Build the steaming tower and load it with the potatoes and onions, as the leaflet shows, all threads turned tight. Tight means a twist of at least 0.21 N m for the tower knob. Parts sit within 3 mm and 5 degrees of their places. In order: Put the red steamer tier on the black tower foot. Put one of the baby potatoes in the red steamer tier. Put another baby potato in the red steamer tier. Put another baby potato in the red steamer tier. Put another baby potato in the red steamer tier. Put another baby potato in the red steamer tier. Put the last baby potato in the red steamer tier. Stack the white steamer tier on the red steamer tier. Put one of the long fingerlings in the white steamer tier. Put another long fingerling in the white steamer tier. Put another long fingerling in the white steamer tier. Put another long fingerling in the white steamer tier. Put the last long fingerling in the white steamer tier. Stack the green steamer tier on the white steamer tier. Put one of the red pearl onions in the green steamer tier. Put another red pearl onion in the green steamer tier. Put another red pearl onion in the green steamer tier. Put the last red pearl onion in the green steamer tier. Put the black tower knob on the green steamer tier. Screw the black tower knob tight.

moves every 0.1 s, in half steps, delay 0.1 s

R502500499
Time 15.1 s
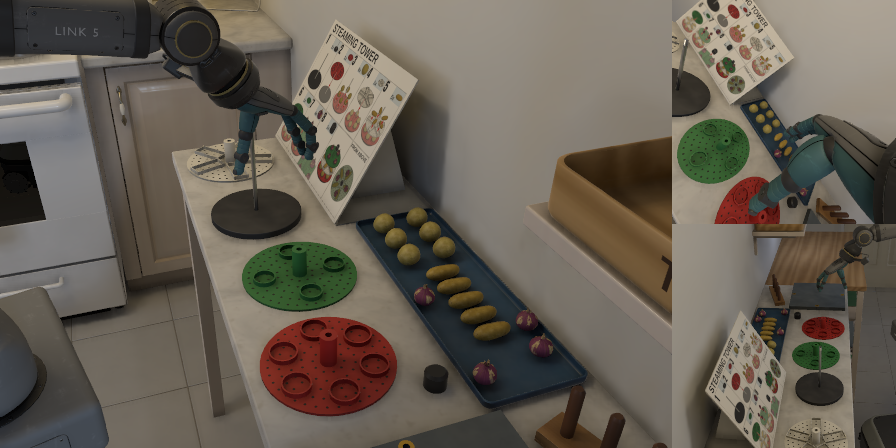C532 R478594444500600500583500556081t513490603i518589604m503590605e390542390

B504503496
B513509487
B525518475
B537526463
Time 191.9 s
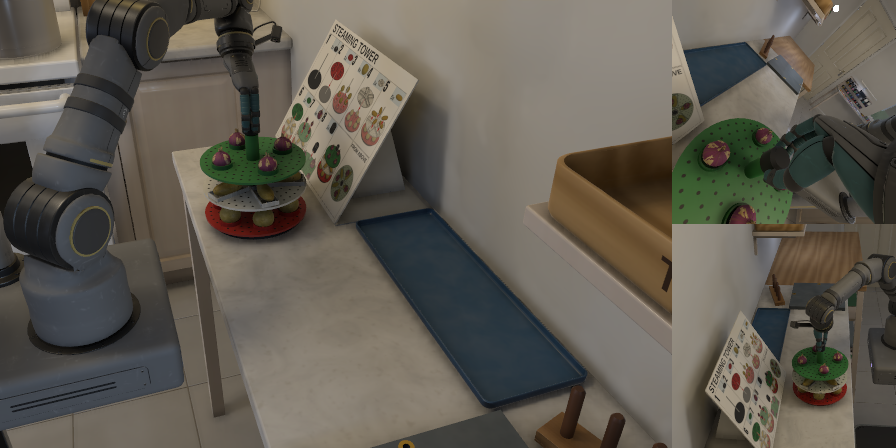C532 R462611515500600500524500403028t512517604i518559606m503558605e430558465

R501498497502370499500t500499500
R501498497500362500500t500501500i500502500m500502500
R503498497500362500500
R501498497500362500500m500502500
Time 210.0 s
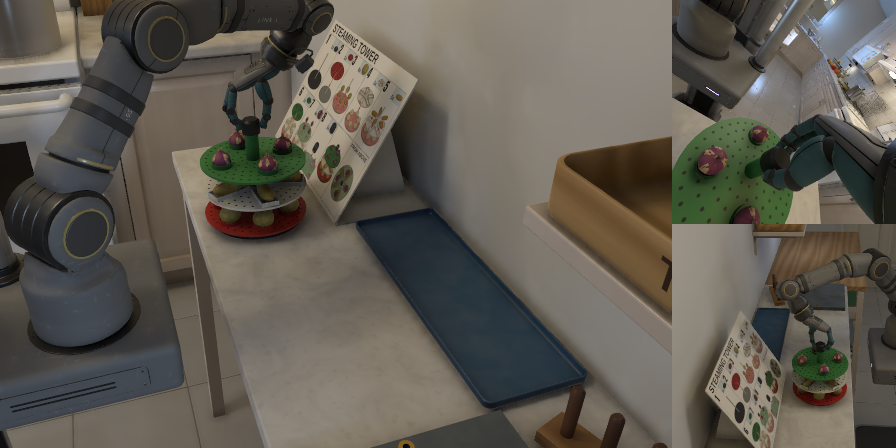C532 R462612515500600500400500493028t512517605i518558606m504557605e438558461

R504498499500532500500t500503500i500497499m499500500
R504500499500560500500t501509498i500492498m500499499
R503500497500592500500t501514497i499489497m500497498
R501500497500618500500t502517495i499486496m500494497
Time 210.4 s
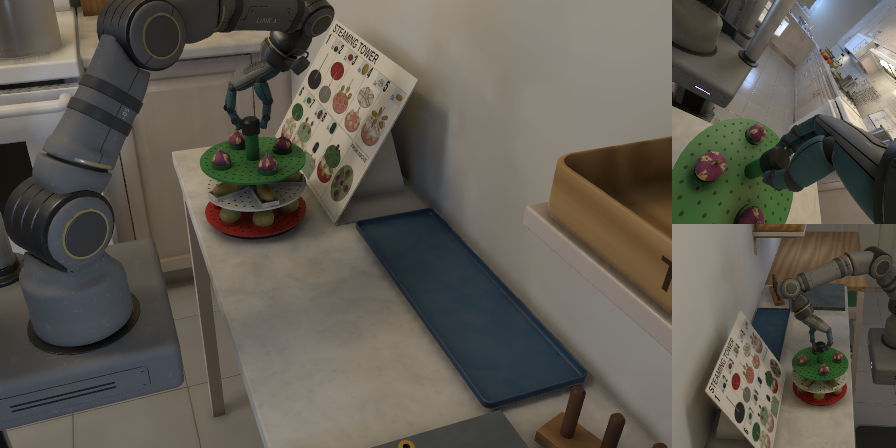C532 R462612515500600500400500509027t512518605i518557606m503556606e437556458

R501498497502632499500t502516496
R501498497502638499500t502514497i499488497
R503498497500640500500t502516496
R503498497500638500500
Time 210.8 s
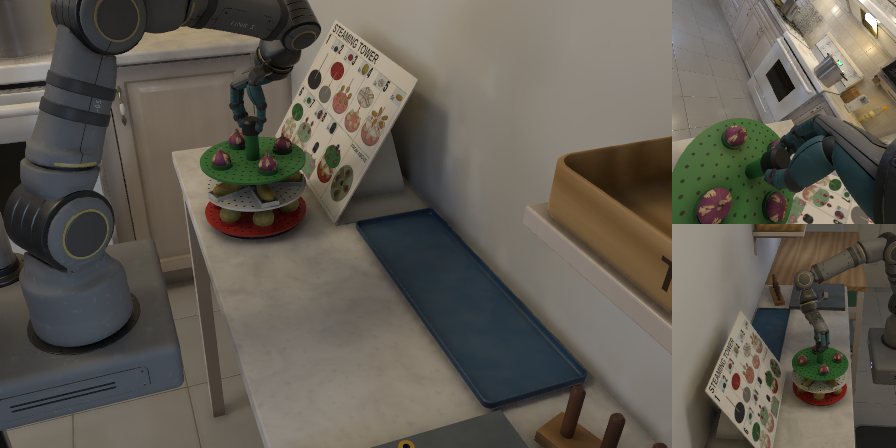C532 R462612515500600500432500574025t512519604i518556605m503555605e427547445

R503498495500632500500i500488496
R503500495500624500500
R503500495500614500500
R501498496499604498500
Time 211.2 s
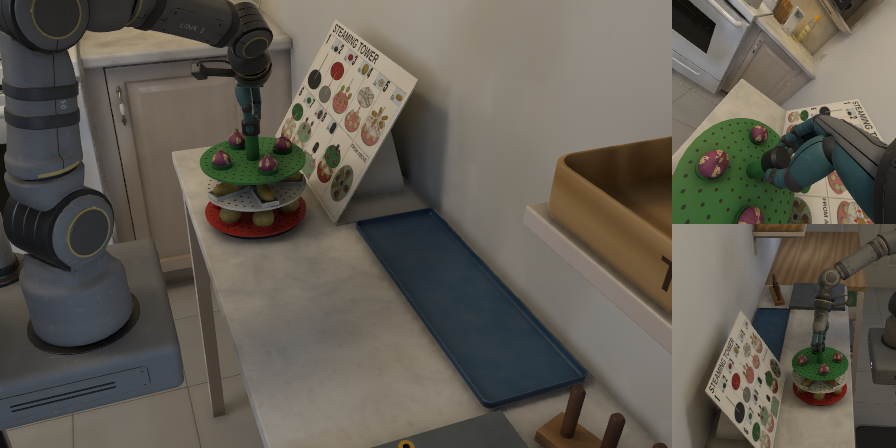C532 R462612515499600499506501600024t512520604i519557606m503556605e416543431

R501498496499598498500
R499498496499598498500t503514497i498486496m501493498
R501500496499602498500
R501498496499608498500
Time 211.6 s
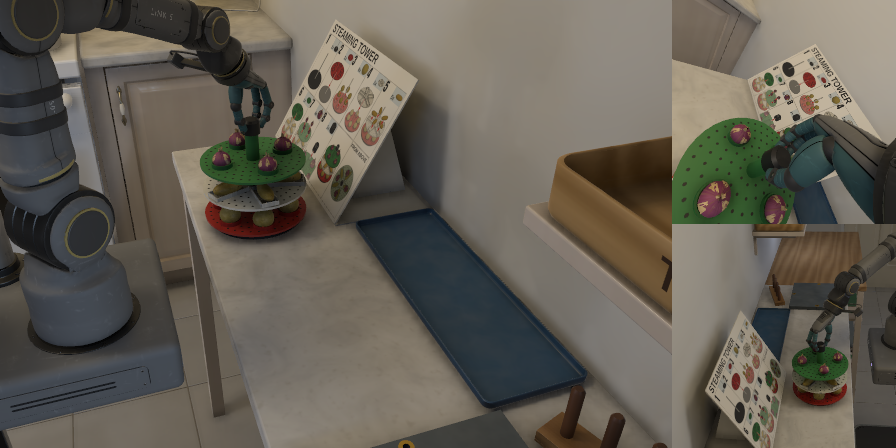C532 R462612515499600500562501578024t512520604i519557605m503557605e412542427

R501498496499620498500
R501498497499630498500
R499498498497638499500
R499498498497640499500
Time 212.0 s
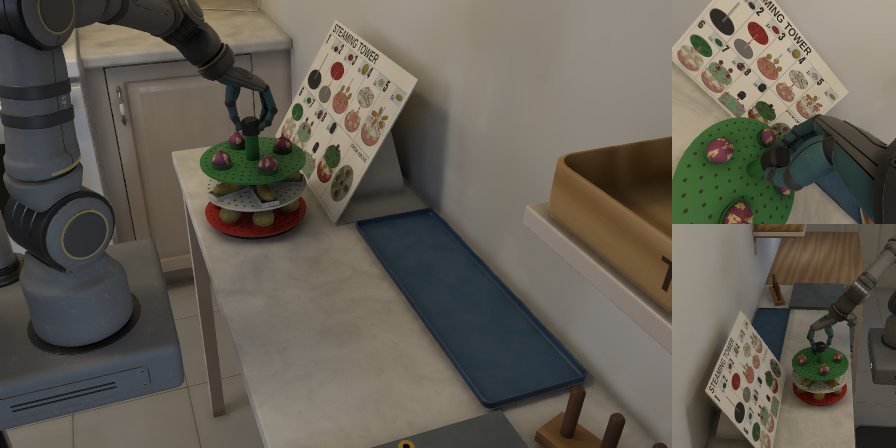C532 R462612515498600501598501521024t513520604i518558606m503556605e415543434

R499498498497640499500
R499498498497640499500e545552610
R499498498497640499500
R497500499496636501500
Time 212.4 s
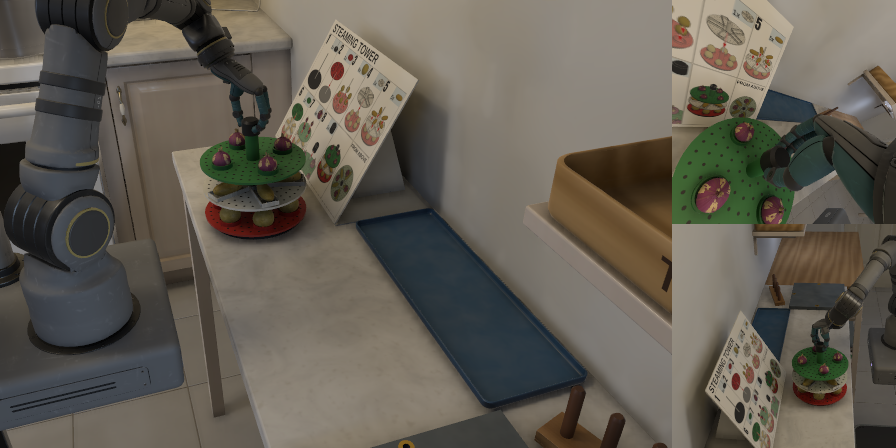C532 R462612515499600501581501441024t513519604i518557606m503556605e424549452

R497500499498618501500
R497498499498594501500
R499498498498556501500t500515496
hold
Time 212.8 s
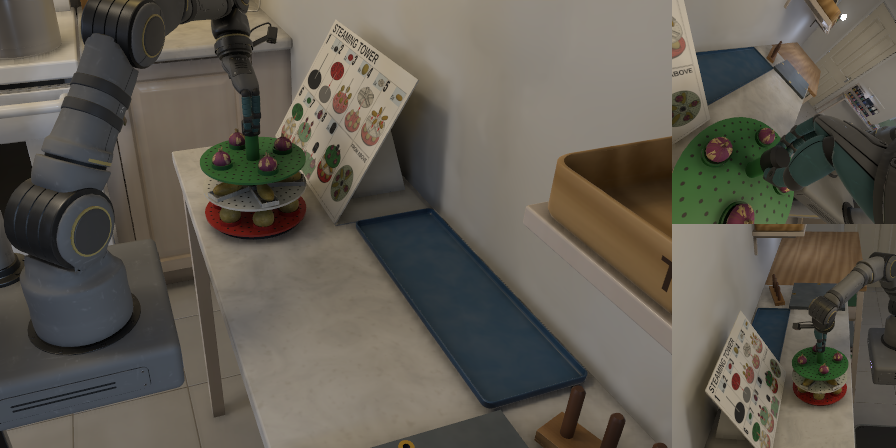C532 R462612515500600500521500402024t513519605i518557606m503555605e430559465

R499498498500506500500
hold
hold
R499498498500500500500t500511498i499491498m500496499
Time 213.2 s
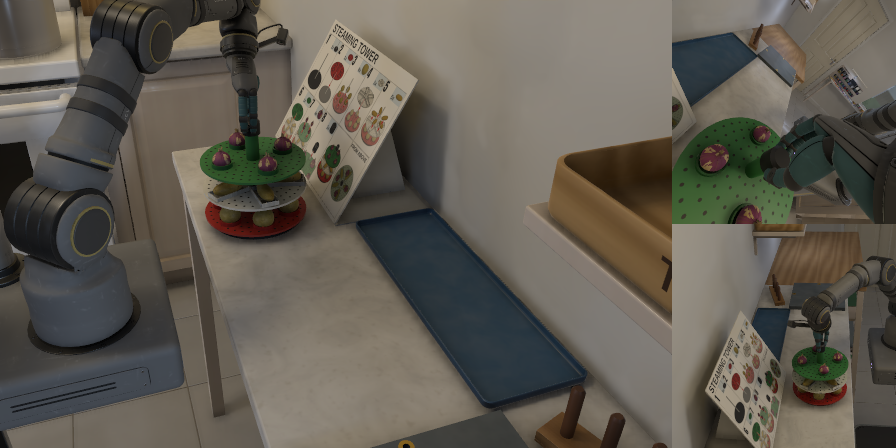C532 R462612515500600500509500400025t513519604i518557606m503555605e431560467

R499498498500498500500t500503500i500497500m500499500
R499498498500478500500t500499500i500501500m500501500
R499498498500448500500t500499500i500501500m500501500
R499500498503410501500t500498500i500502500m500502500
R501500497502384499500t500498500i500502500m500503500
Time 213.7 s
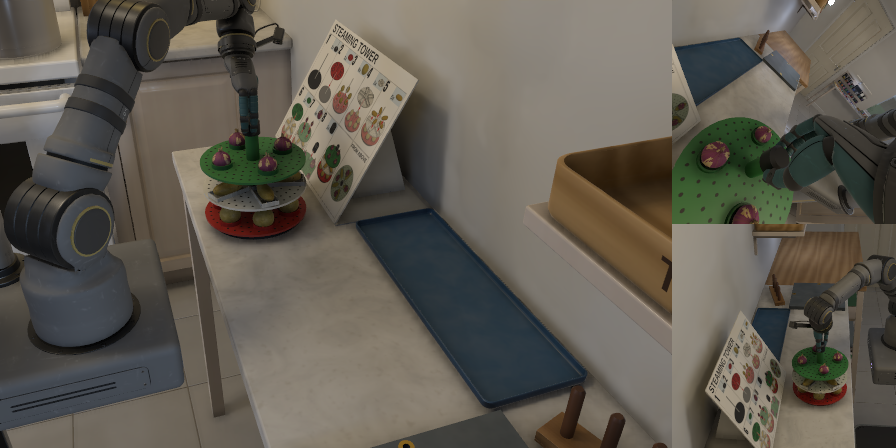C532 R462612515500600500520500402028t513518605i518559606m503557605e430559466

R501498497500368500500i500503500m500503500
R503496497500362500500
R503498497500360500500i500501499
R501498497500360500500i500501499m500502500
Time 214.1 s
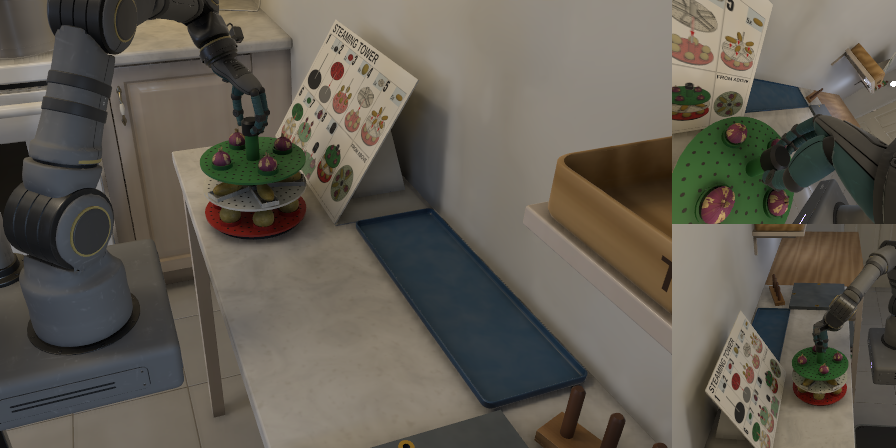C532 R462612515500600500580500441032t513516605i518562606m503559605e423549453

R501498497500360500500m500502500
R501498497500362500500t500501500m500502500
R502500499502372499500
R502500499502382499500
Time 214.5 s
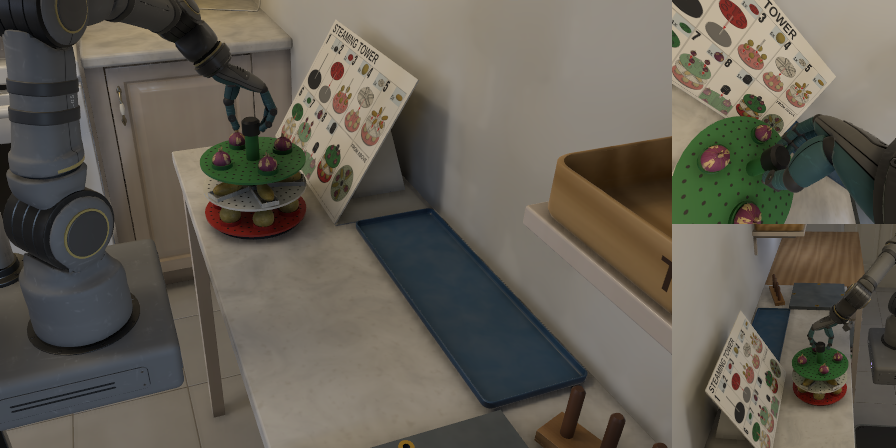C532 R462612515499600499598501520034t513516605i518563605m503561605e415543435

R504498501503392501500i500499500
R504498501502398499500
R504498501502402499500
R504498499502400499500
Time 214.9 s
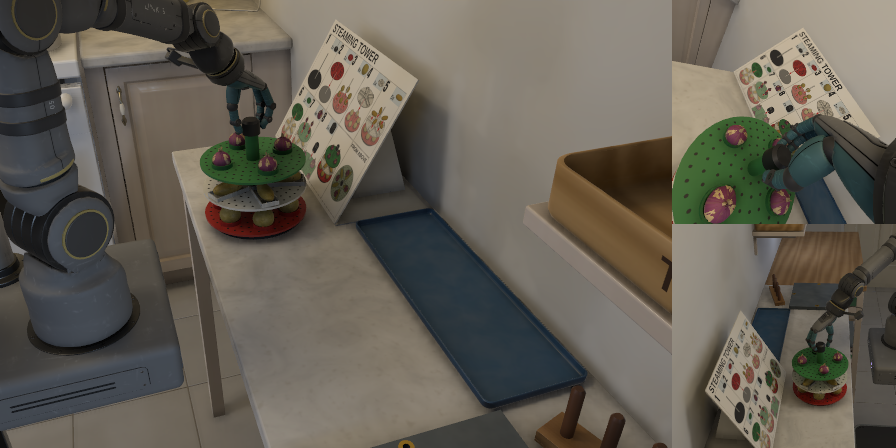C532 R462612515499600499564501577033t513517605i518563605m503562605e412542427

R504498501500396500500
R503498501502388499500
R501496504502378499500
R501498502503368501500
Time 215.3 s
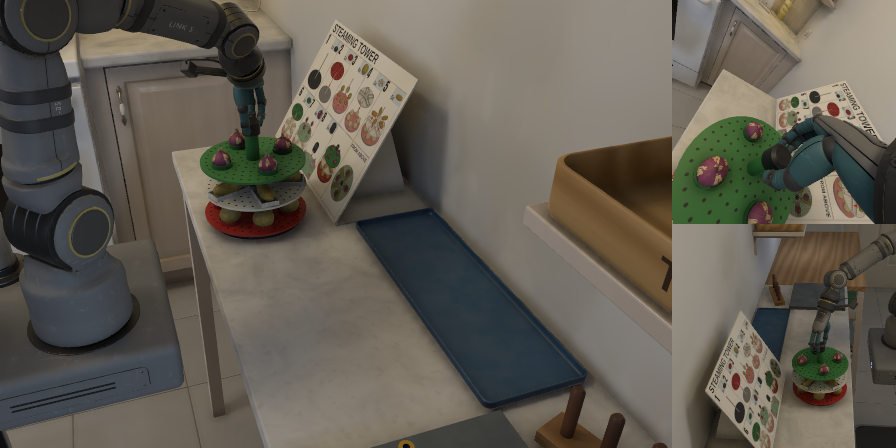C532 R462612514500600498509502600033t513517605i518563605m503562605e416543430

R501498502503362501500
R500500500503360501500
R500500500503360501500
R499500498501362502500e560558590
